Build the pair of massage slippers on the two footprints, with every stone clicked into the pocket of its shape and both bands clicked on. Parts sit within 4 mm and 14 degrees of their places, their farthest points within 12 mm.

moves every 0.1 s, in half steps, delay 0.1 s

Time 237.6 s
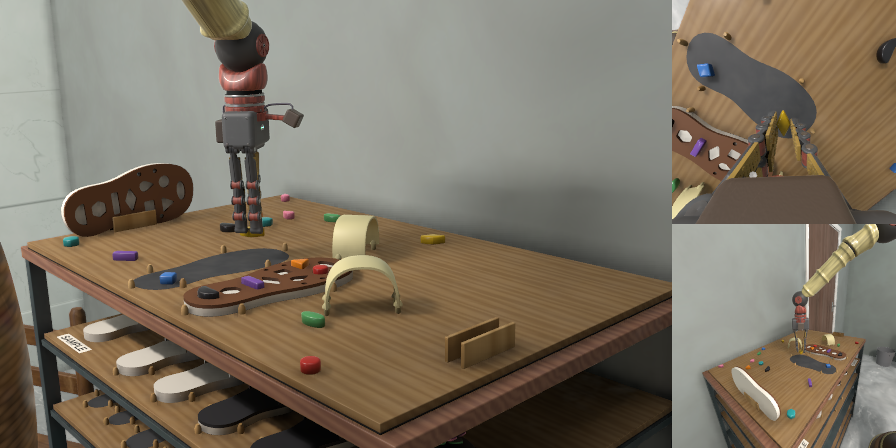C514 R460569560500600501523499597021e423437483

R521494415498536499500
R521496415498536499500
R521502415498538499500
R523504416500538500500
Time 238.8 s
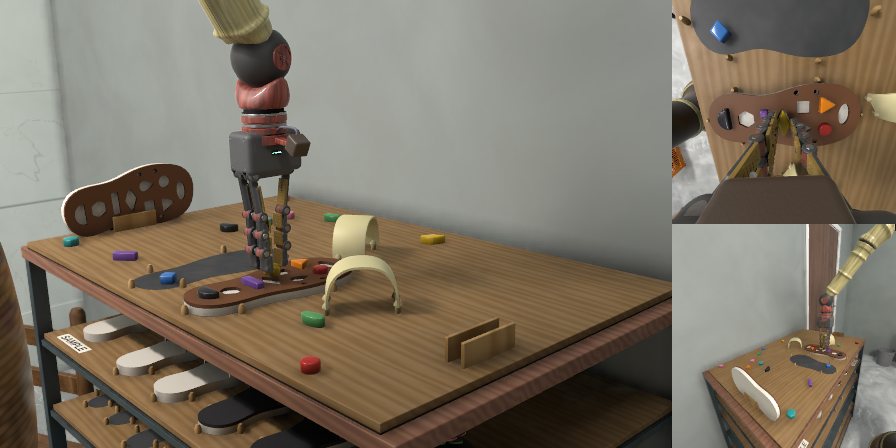C514 R471573521500600500576500565021e429425464

hold
hold
R499504497
R498510499
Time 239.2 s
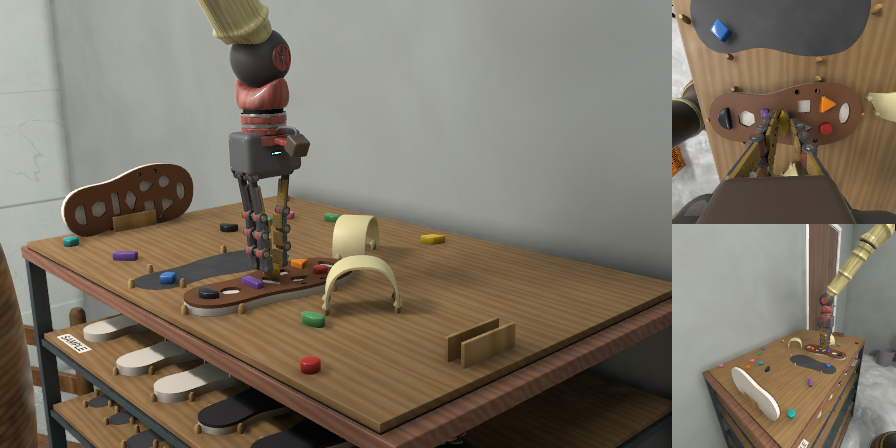C514 R471573521500600500576500565021e429425464

R498512499
R499512497
R499514497
R500514496
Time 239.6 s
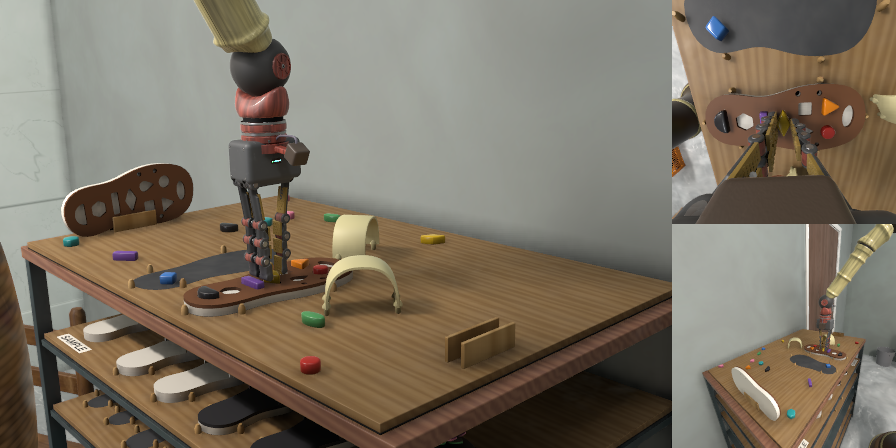C514 R471576521500600500576500565021e430427465

R499500497
R499490497
R499486497
hold
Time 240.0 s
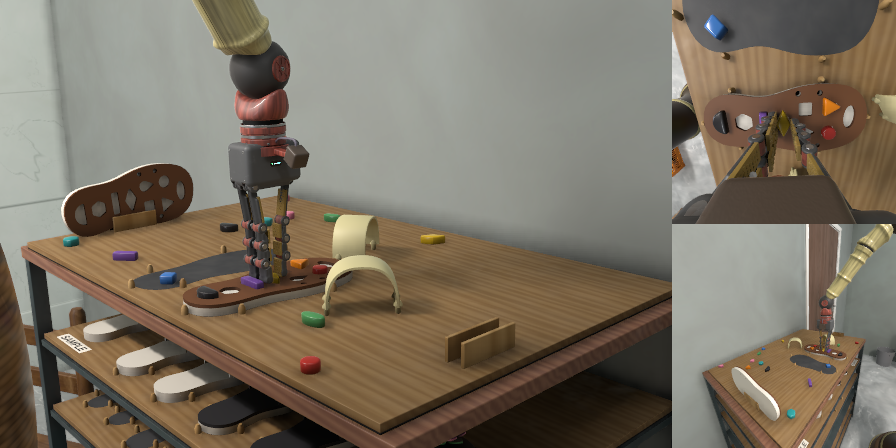C514 R471576521500600500576500565021e430428466

hold
hold
R501494498
hold
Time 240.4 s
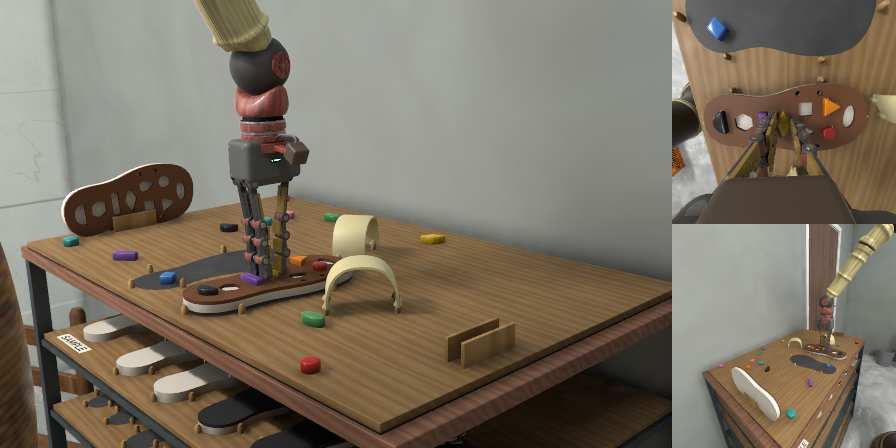C514 R471575521500600500576500565021e430427465

hold
hold
R500502496502500501510
R500508496502500501506
hold
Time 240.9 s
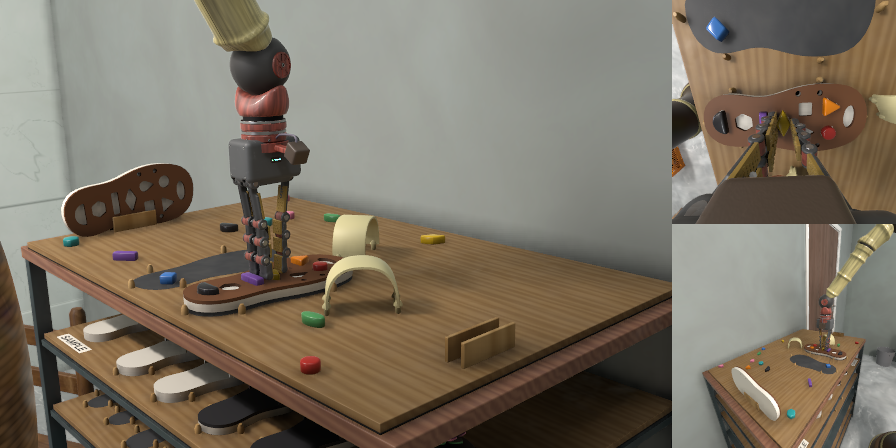C514 R471575521500600500576500565021e430427465

R501500498
hold
hold
hold
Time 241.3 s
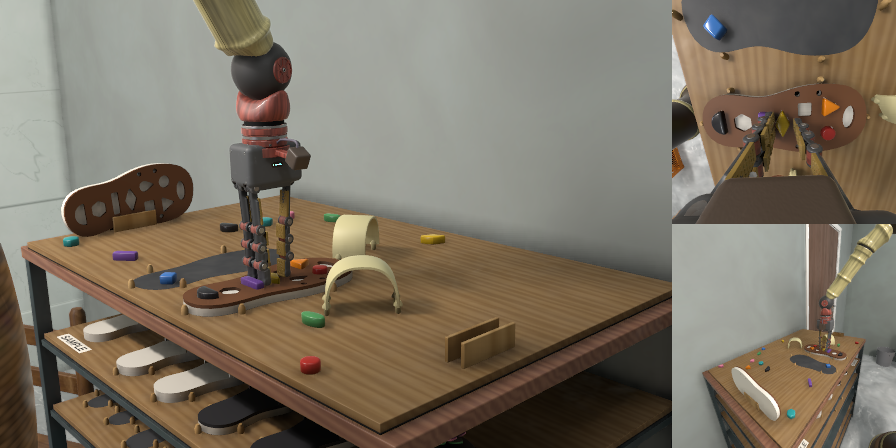C514 R471577521500600500576500565029e430428466

hold
R494472499500504500500
R488452503500508500507
R466454510500520500500
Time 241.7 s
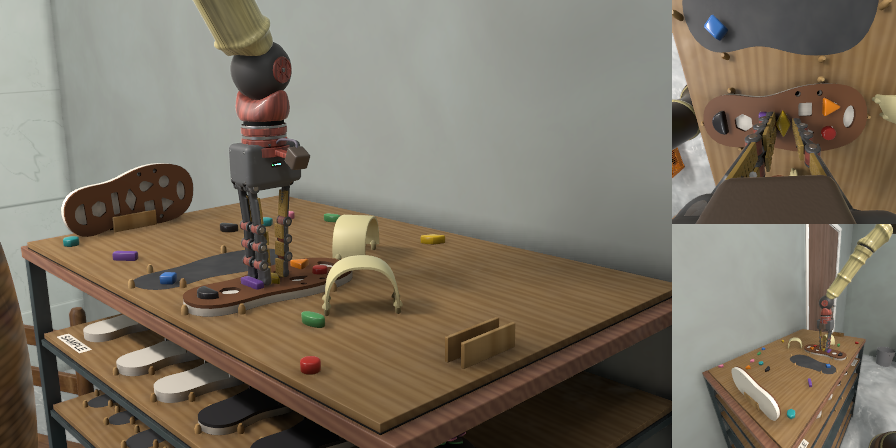C514 R470576521500600500576500565027e430427465

R443478512500532500500
R431490518500540500500
R430492520500542500500
R430494520499540502500
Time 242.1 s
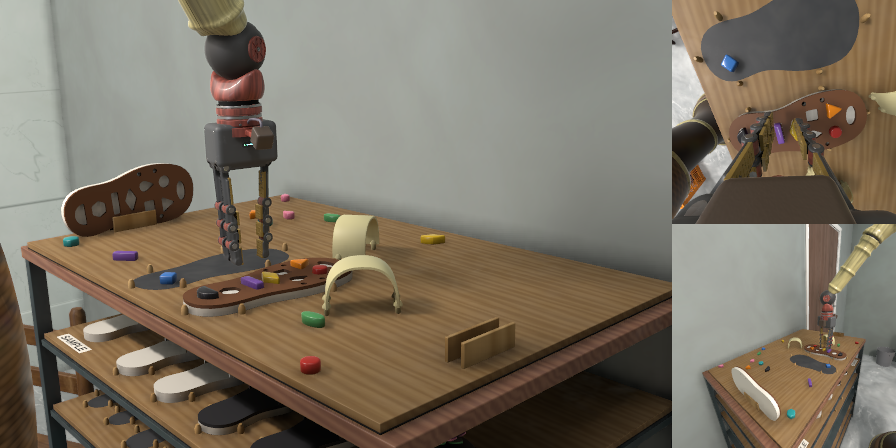C514 R461570524501600500588499548034e423422465

R431496518499540502500
R431498518502540501500
R431502518502540501500
R431504518501540503500
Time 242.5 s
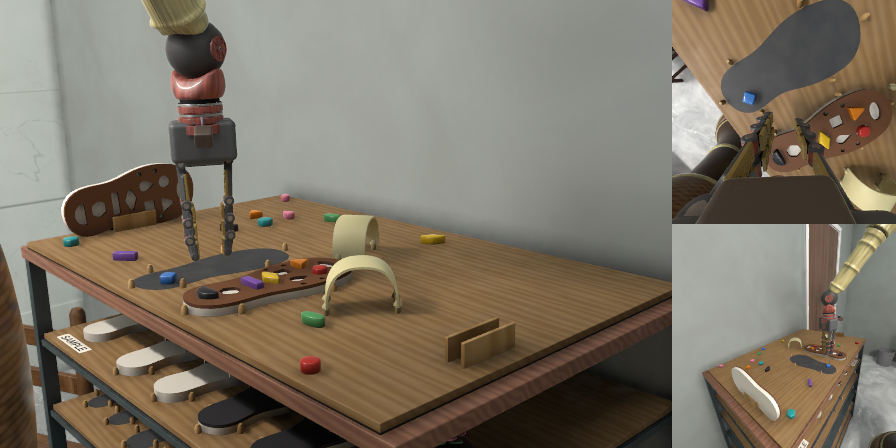C514 R446570528501600500598499521034e416420467

R436508518499538502500
R447510512500532500500
R463508508502524501500
R479502503501514503500
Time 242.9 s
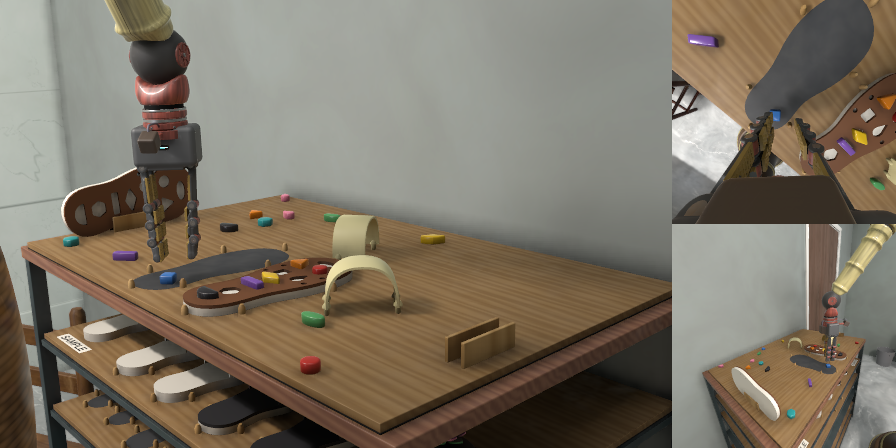C514 R435571532501600500600499497034e410421470

R491500500501506503500
hold
hold
hold
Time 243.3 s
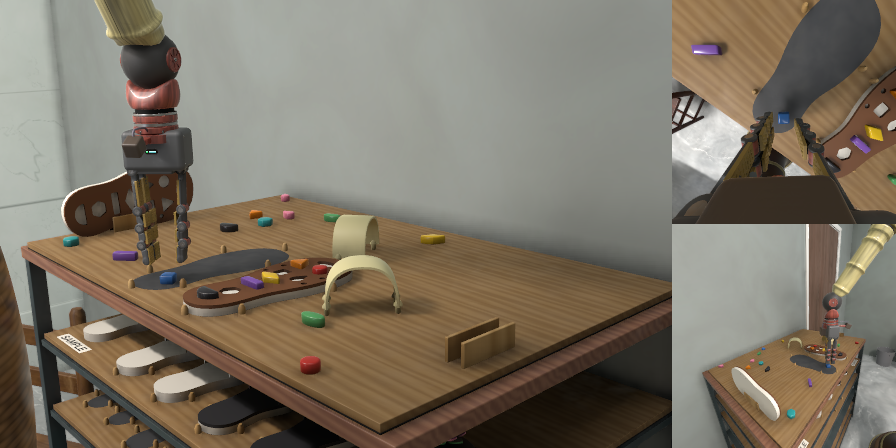C514 R430573533500600500599500488034e409422471

R499510497
R499526497501502498481
R499532497
R501524498
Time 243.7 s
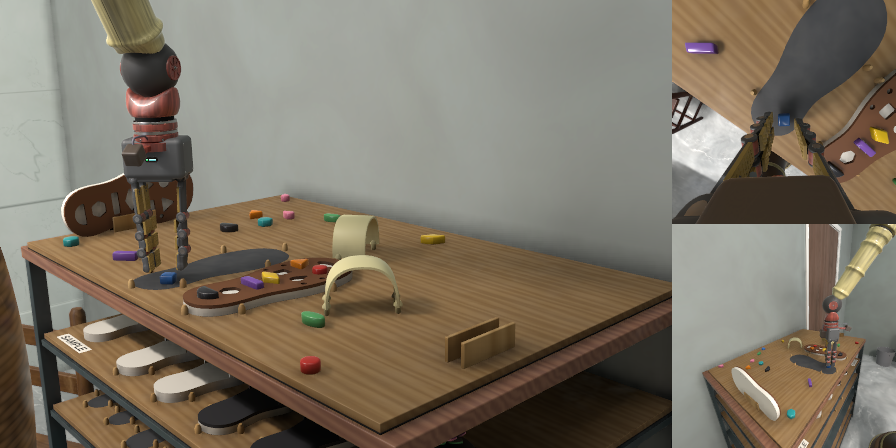C514 R430577533500600500599500487034e409424472

R499512497
Re499522497
hold
R500496496500500500490
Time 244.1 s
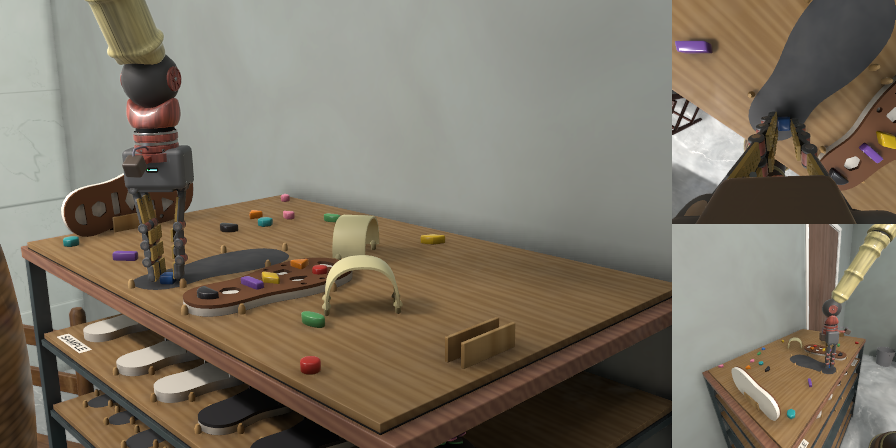C514 R430579533500600500599500487020e409426474

hold
R501494498
R501474498
R504452497500504500500
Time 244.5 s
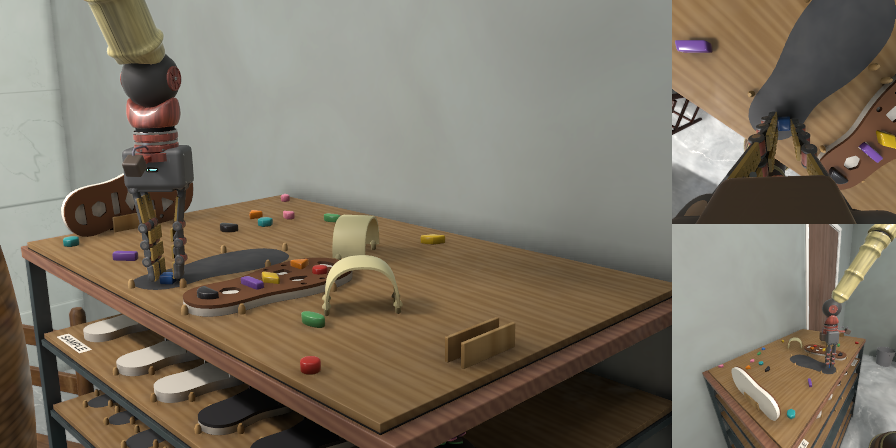C514 R430579533500600500599500487020e409426473

R527448495500518500500
R550458493499530502500
R571472492499536502500
R579480494500536500500
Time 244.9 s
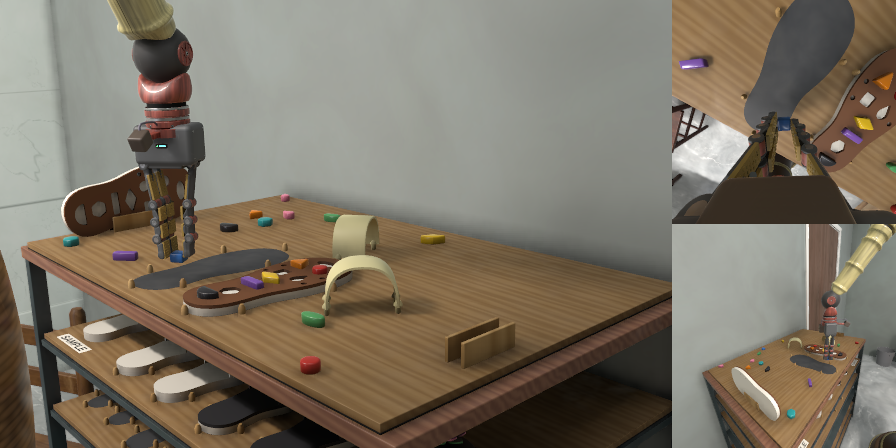C514 R437570533500600500596500473020e411422470

R581490493501536498500
R581492493501536498500
R580496490500536500500
R580500490500536500500
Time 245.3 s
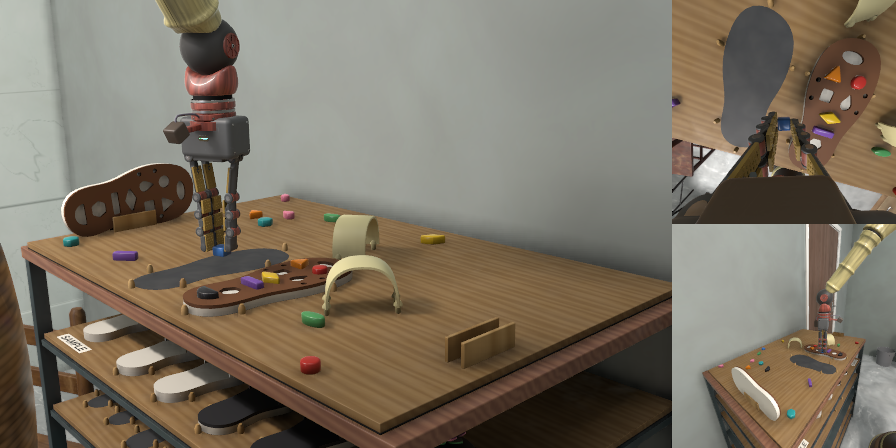C514 R454569532500600500586500449020e419423468

R580506492501536498500
R574510494499534497500
R558514495499528497500
R540512495501520498500
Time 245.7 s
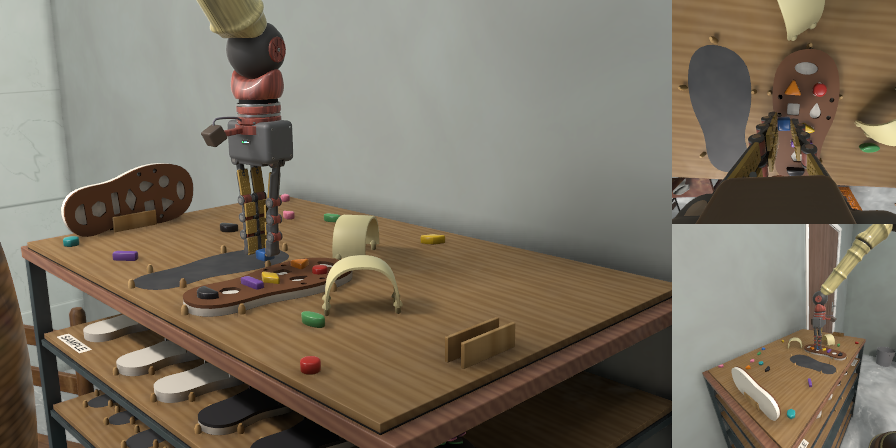C514 R470571531500600500571500429020e427427469

R522508495501512498500
R509502495
R502498496500502500500
hold
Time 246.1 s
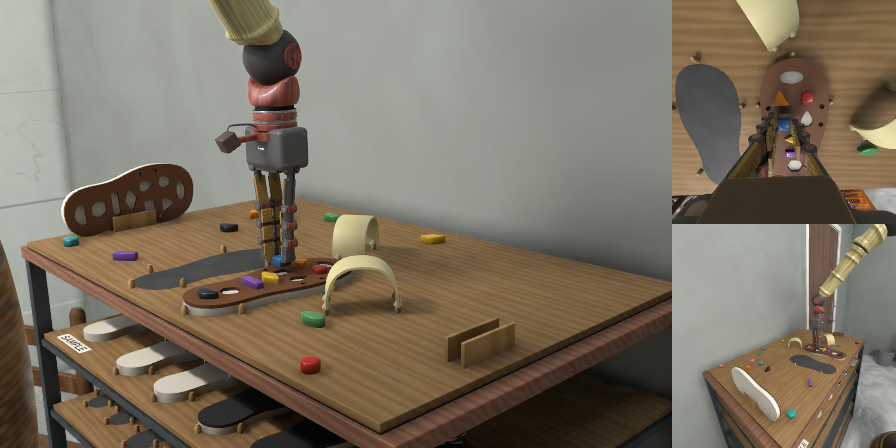C514 R474573531500600500565500424020e431430469

hold
R501504498
R499510497
R499514497
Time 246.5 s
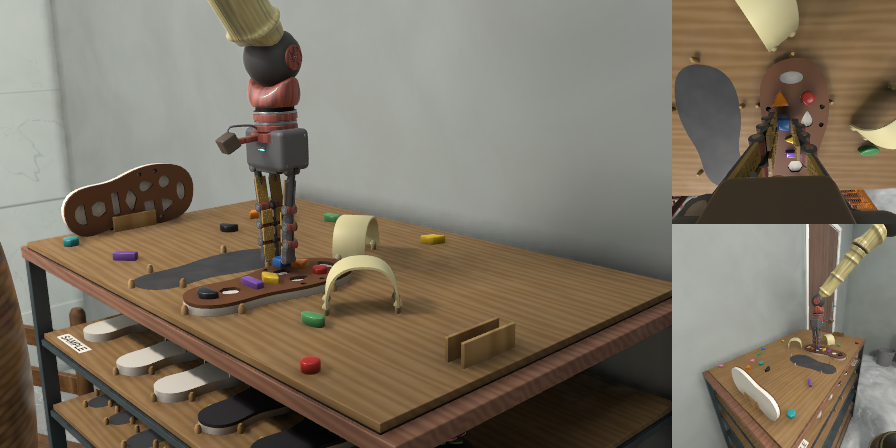C514 R474574531500600500565500424020e431430470

R499512497
R499514497
R499514497
R499500497
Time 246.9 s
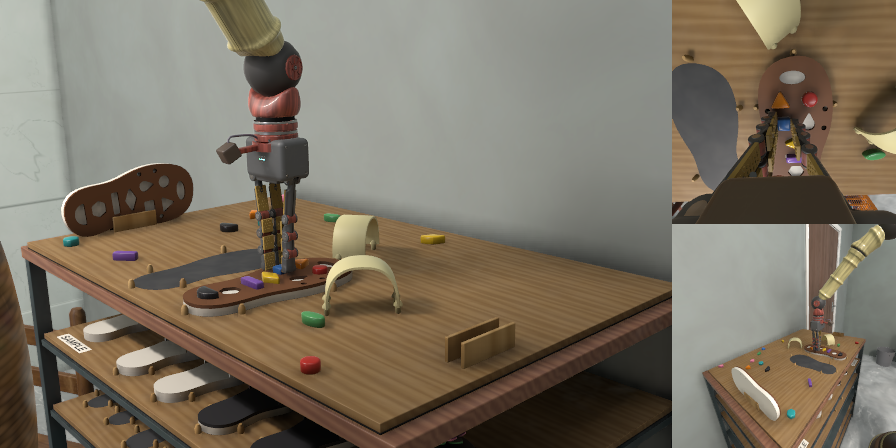C514 R474577531500600500565500424020e432432471

R499490497
R499486497
Re496508494
R500490496
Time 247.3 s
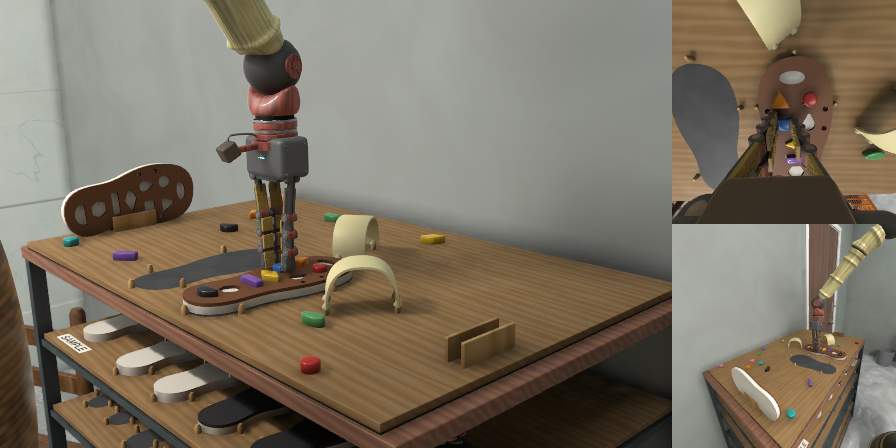C514 R474576531500600500565500424020e432432470

R500492496
hold
hold
hold
R499496497500500500510
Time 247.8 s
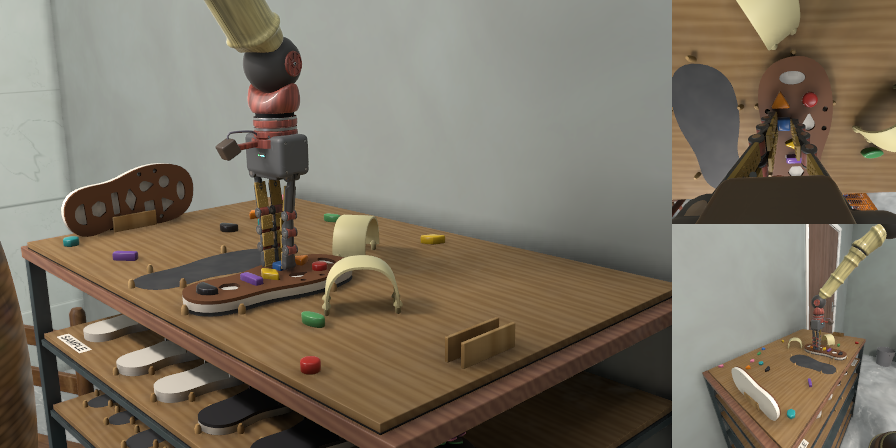C514 R474575531500600500565500424020e431432470

R499502497500500500506
R500508496
hold
hold
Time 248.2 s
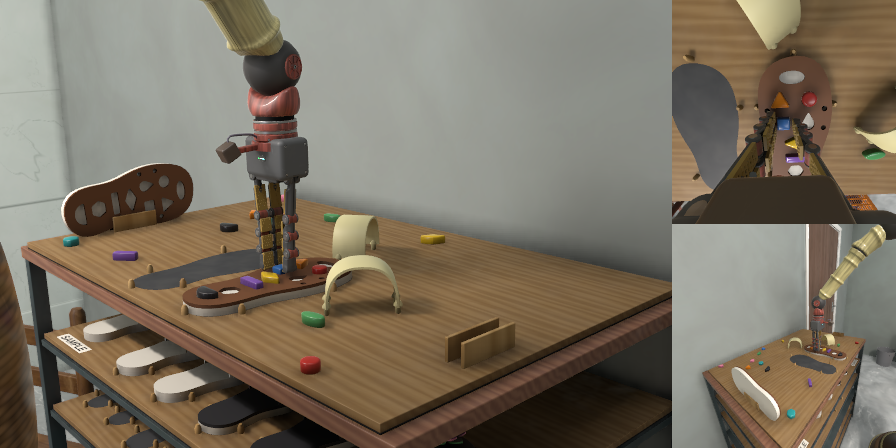C514 R474577531500600500565500424027e431432470

hold
R499498497
hold
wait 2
R499472497
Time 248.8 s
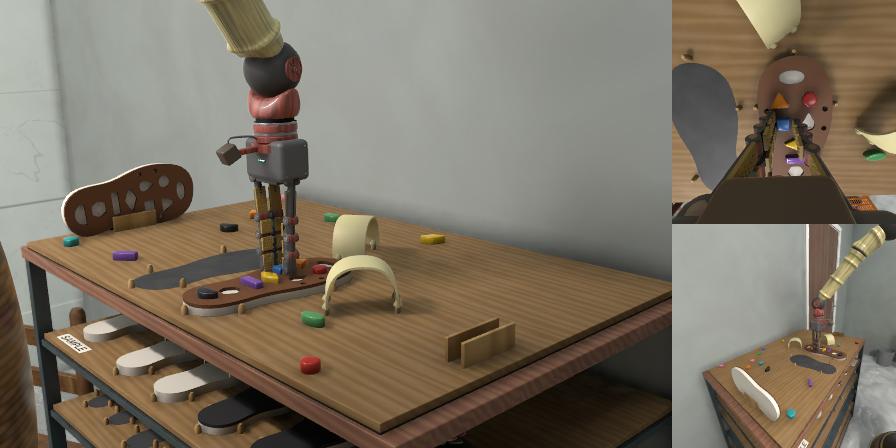C514 R474577531500600500565500424026e432433470

R499444497
R501412498
R500398496
R501396498
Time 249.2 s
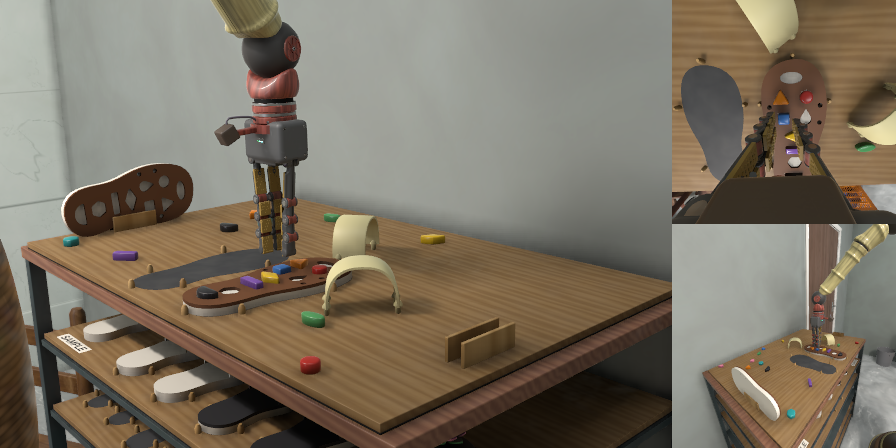C514 R474568531500600500565500424026e429427467

R501408498
R501434498
R501454498
R500478496
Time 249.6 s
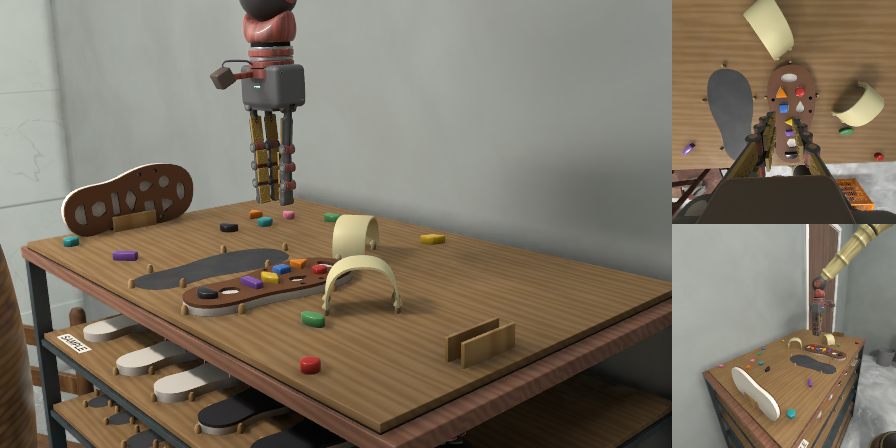C514 R474550531500600500565500424026e425417462

hold
hold
hold
B501502500
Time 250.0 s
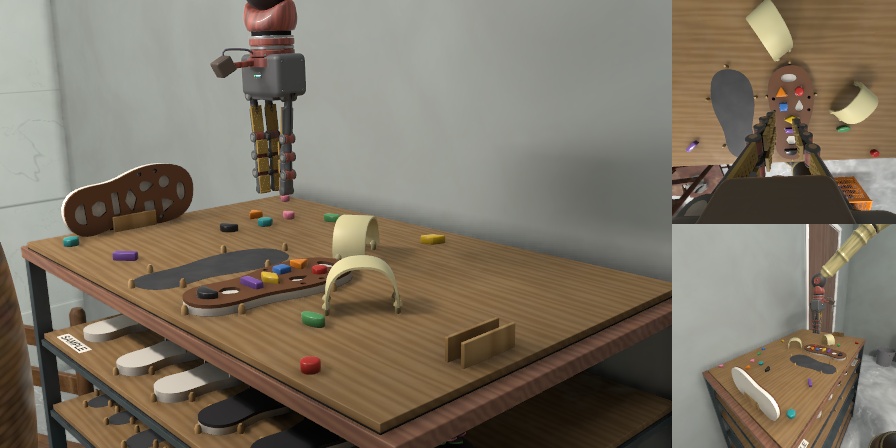C514 R474547531500600500565500424026e425416461

B503508500
B507516500
B511525500
B515534500
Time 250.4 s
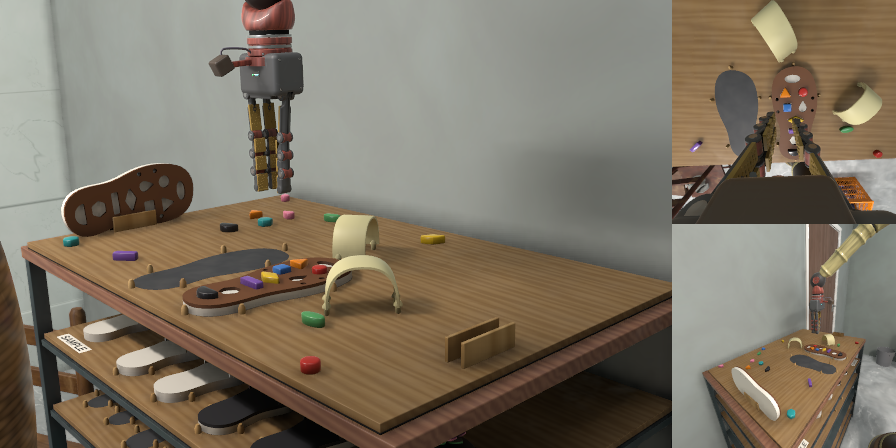C514 R472547534500600500565500424026e424416465

B518542501
B521549501
B524555501
B526559500
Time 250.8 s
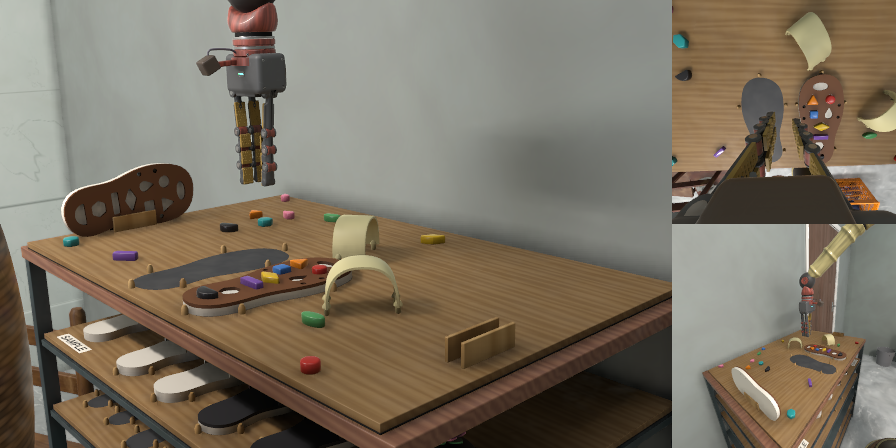C514 R464547553500600500565500424026e417416481

B528563501
B529566501
B529567501
B529567500
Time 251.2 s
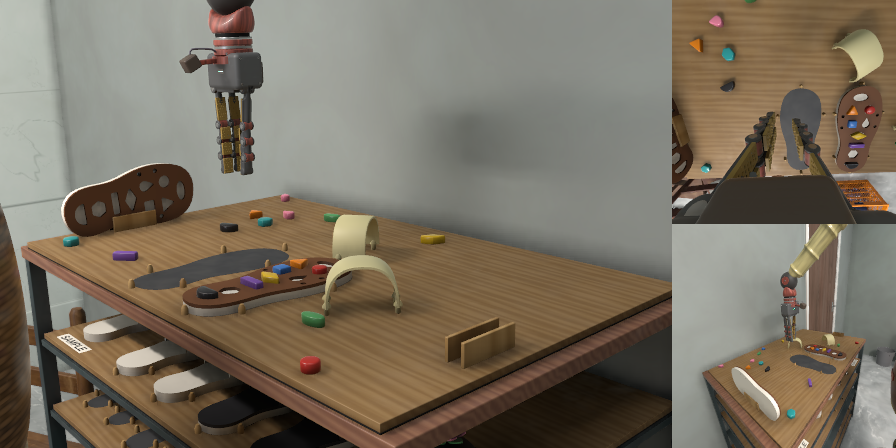C514 R453547580500600500565500424026e406416507

B529566501
B528564501
B526560501
B524555500
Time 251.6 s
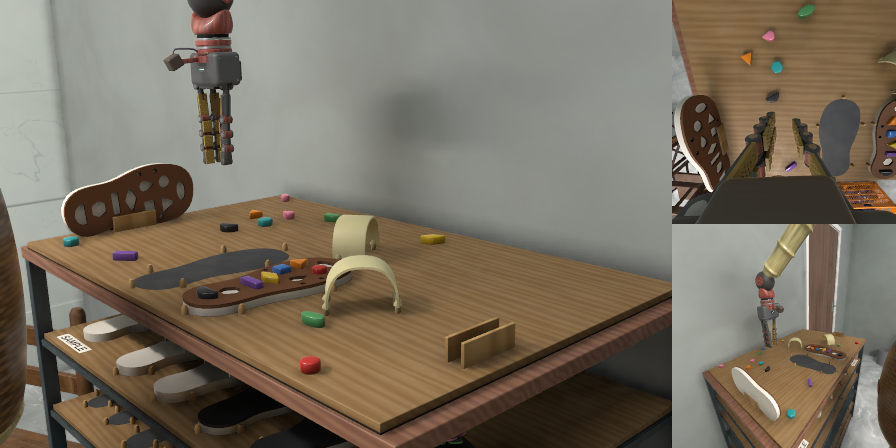C514 R441547607500600500565500424026e394416534

B521549500
B518542500
B515534501
B511526501
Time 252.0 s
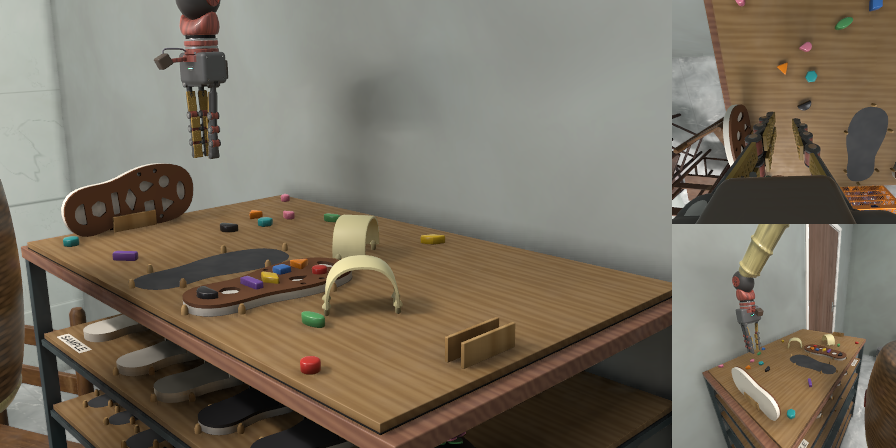C514 R432547626500600500565500424026e385416554

B507517500
B504508500
hold
hold
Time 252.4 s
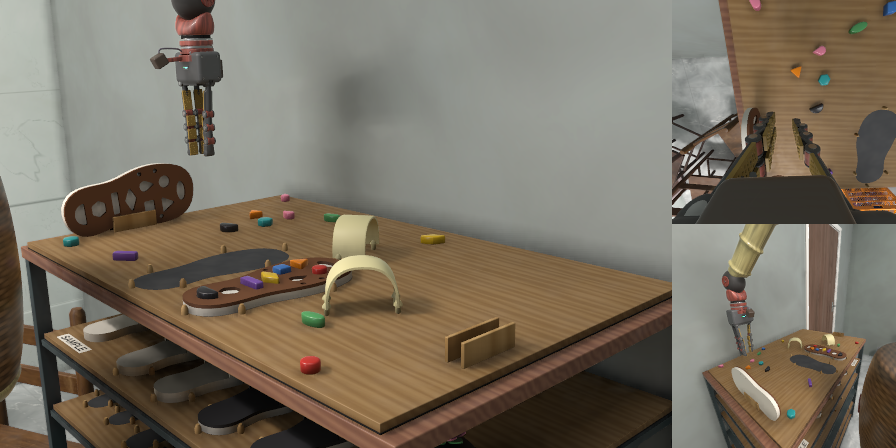C514 R430547632500600500566500425026e381416562

hold
hold
R477498493502500496513
R453500482505500494500
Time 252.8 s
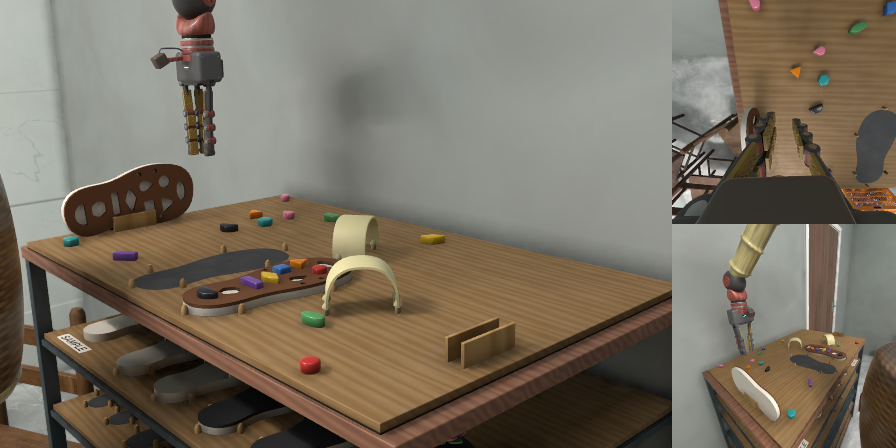C514 R430547632500600500566500425026e381416563

R424498468509500491500
R409498463510500489500
R399498460511500487500
R398502462511500487500
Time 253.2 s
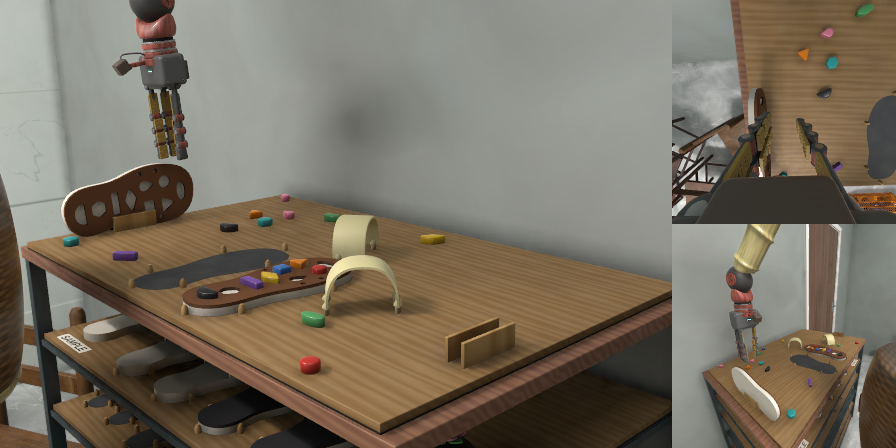C514 R414548626507600506566499424039e372409556

R400504463510500489500
R403506462510500489500
R405510463512500490500
R408514464511500492500
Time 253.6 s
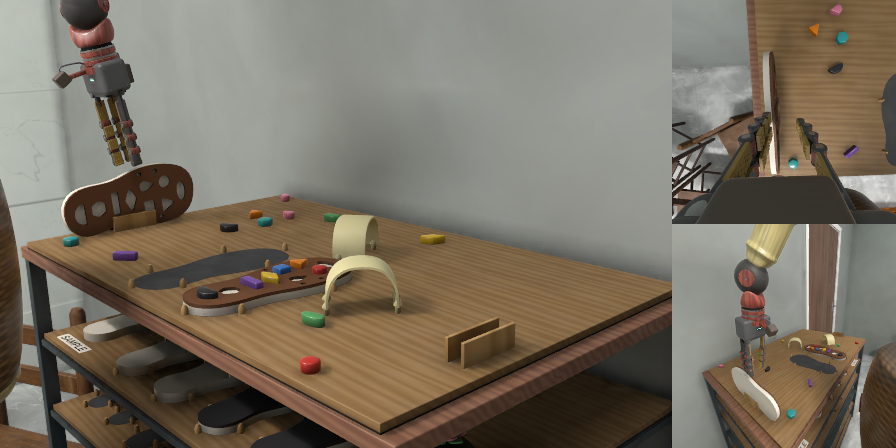C514 R393549619517598513565499424039e358404546

R425516470508500493500
R446516478505500494500
R469510487504500497500
R486504493
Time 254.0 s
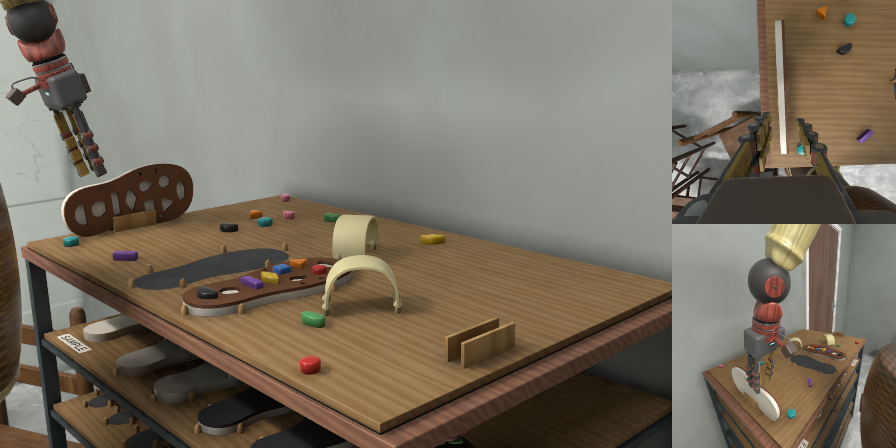C514 R379553614523596519566499425039e349405538

hold
hold
hold
hold
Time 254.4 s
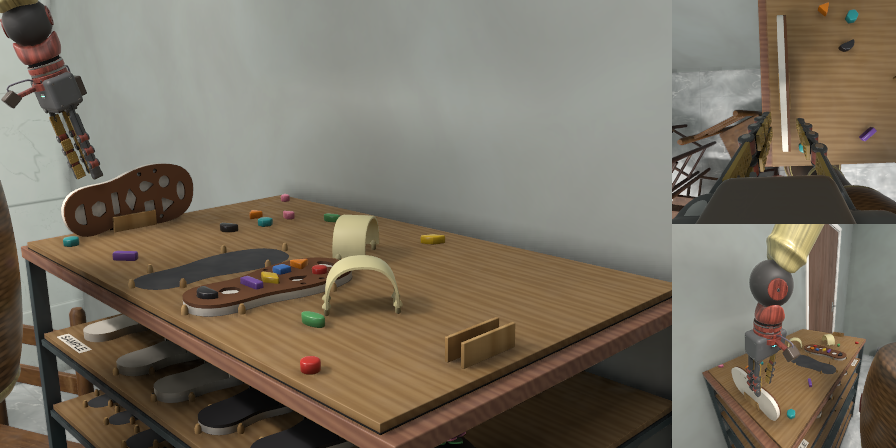C514 R378554614522596519566500425039e348405538

hold
R505516498
R513536502
R514554503
R511554505500502500467
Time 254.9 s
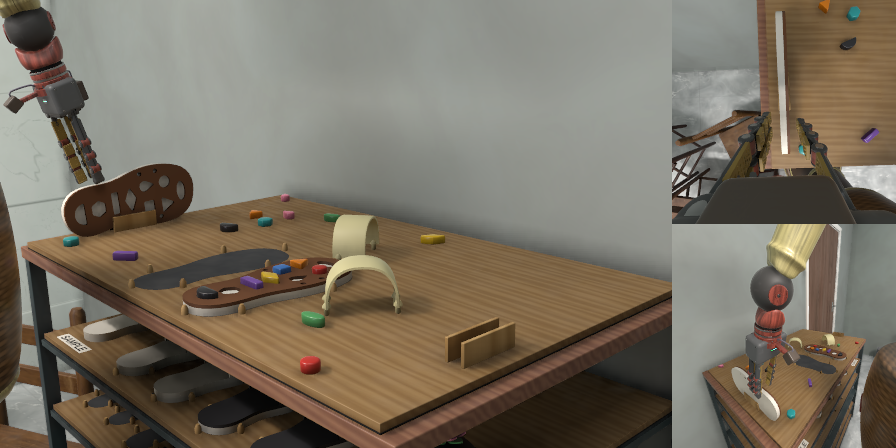C514 R379557614522596519566500424039e349407540

R506546501
R504530500503500499500
R504512497
R501502498
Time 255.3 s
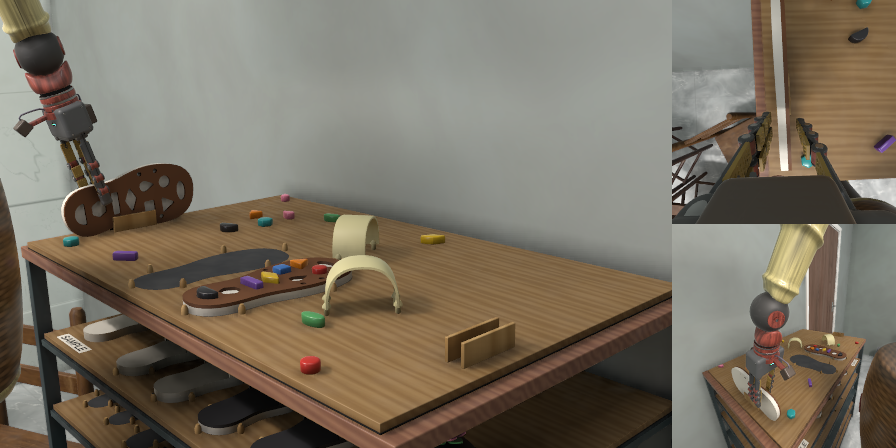C514 R381567615522596519565500424039e351414546

R499496497
R499498497500500500469
hold
hold
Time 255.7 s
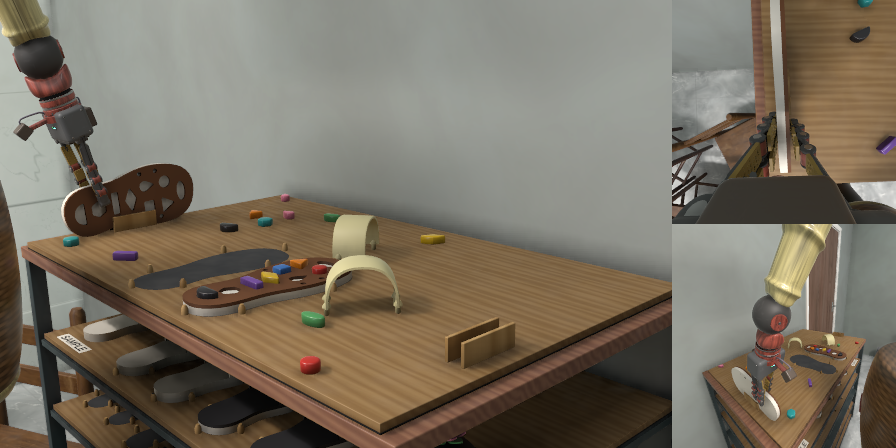C514 R381568615522595520565500424016e351415545

hold
R501492498
R501472498
R501450498498500499500
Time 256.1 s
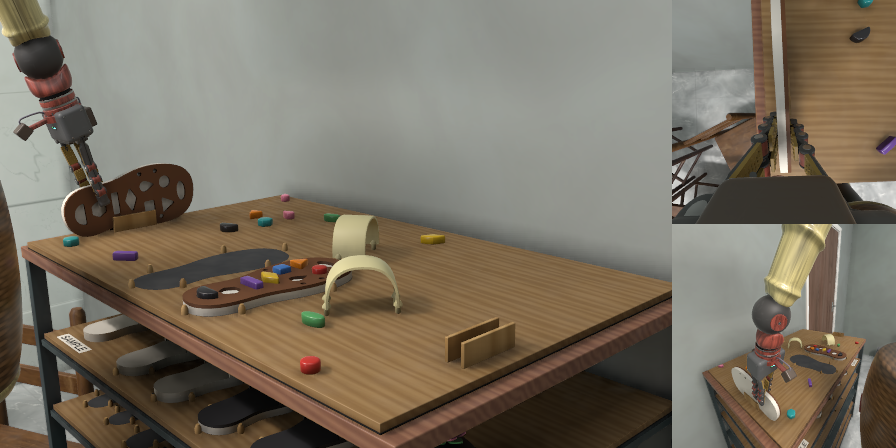C514 R381568615522596519565500424015e351415546

R501444498491498491500
R499454497484498483500
R496472498478498476500
R496488500476498473500
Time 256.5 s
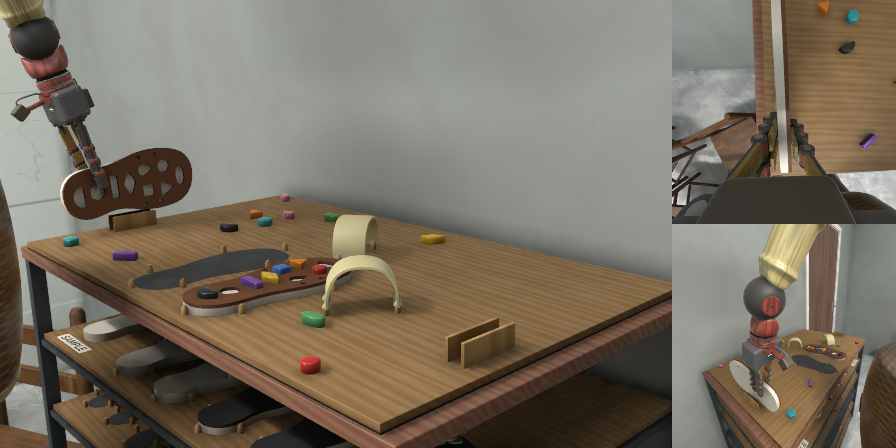C514 R381559615527595514566492425016e349410543

R496504500472496471500
R496510498472496471500
R497512496474496472500
R498512495476496473500
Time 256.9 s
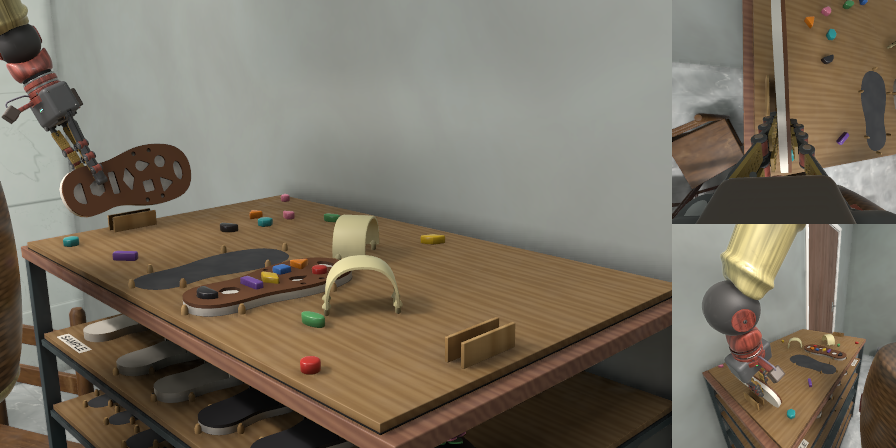C514 R380559616545589497563465431015e344416553

R498512495476496473500
R497514496474496472500
R497514496474496472500
R497514496474496472500
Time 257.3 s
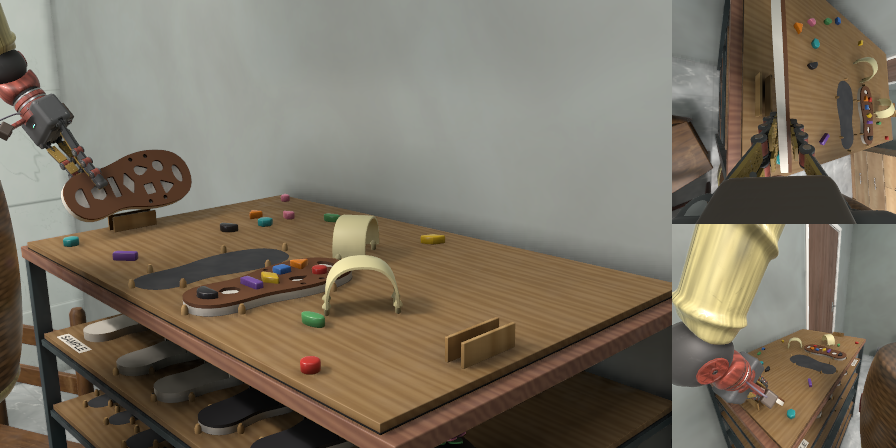C514 R380562616562576482555441441015e339425565

R498514495474496472500
R500514496474496472500
R500514496474496472500
R497512496475496474500
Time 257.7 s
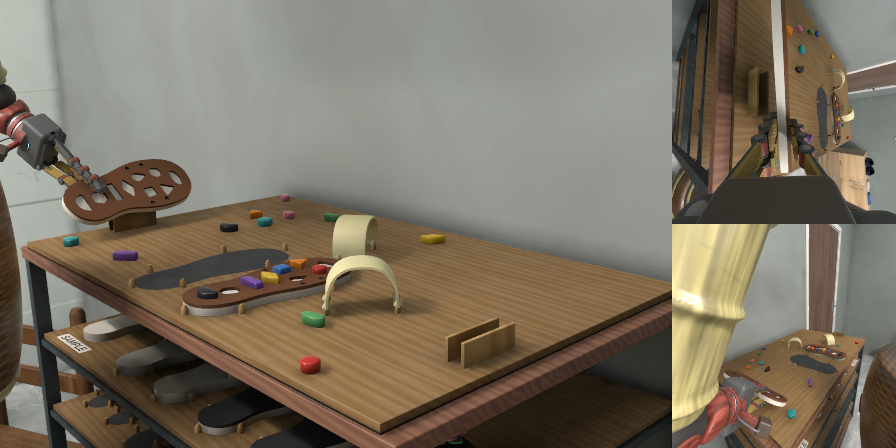C514 R380566616576558471543421456015e334439578

R498514495473496473500
R500512496474496472500
R500514496474496472500
R499512497474494472500
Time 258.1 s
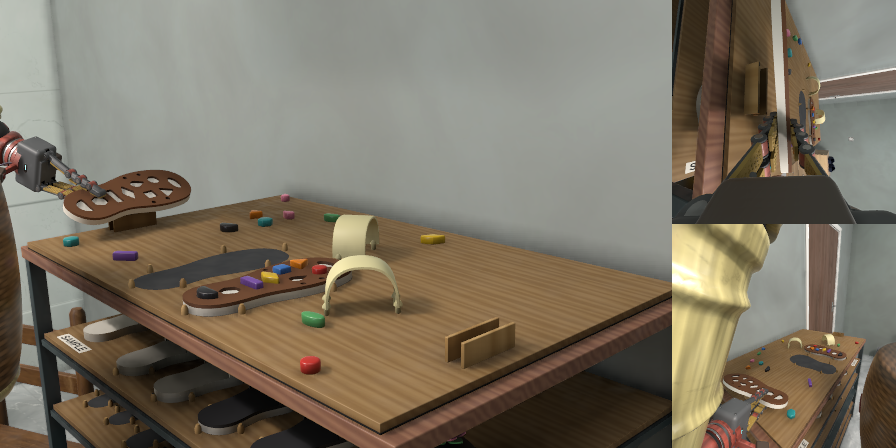C514 R379569615586535464527407473015e329454587

R498512495476496473500
R497512496475496474500
R500510496479496479500
R502508496484496483500
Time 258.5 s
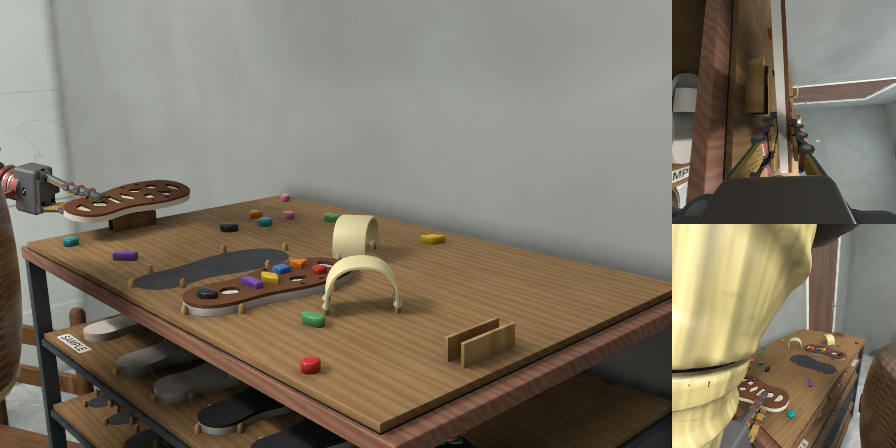C514 R379572616592511461509401492015e325471594

R502508496492498489500
R499512497496500494500
R499514497
R500516496
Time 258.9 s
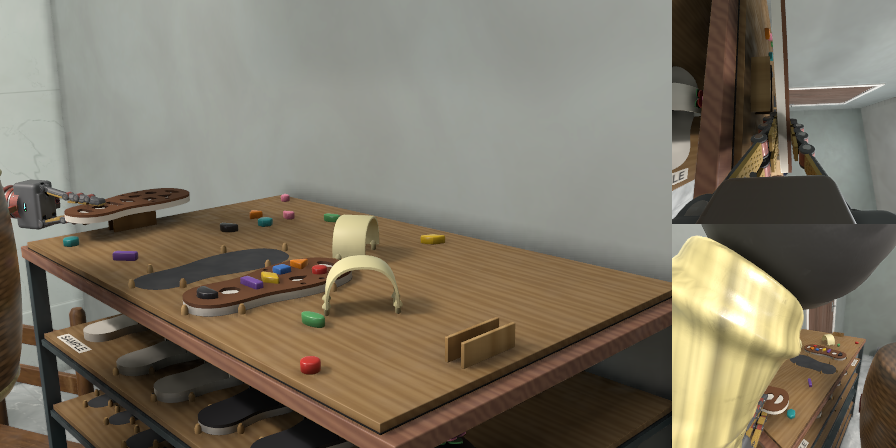C514 R379575616593500462500400500015e324481596

R501508498
hold
hold
R502498496501500503510
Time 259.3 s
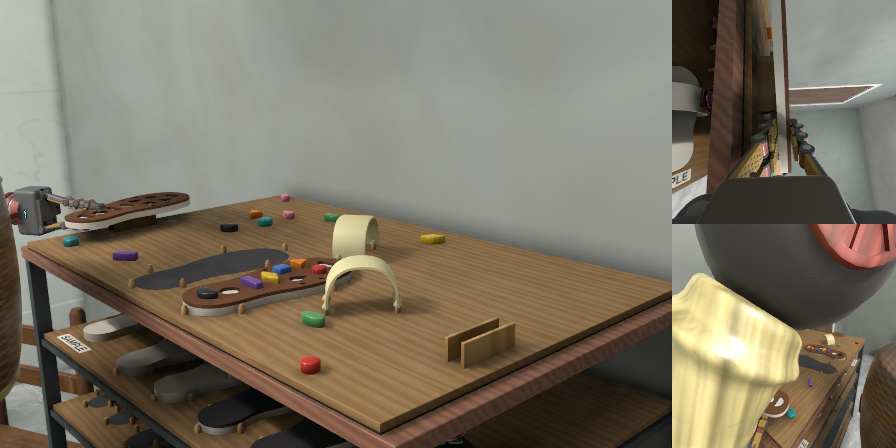C514 R379577616593499462499400500015e324484596

R501496498
hold
hold
hold
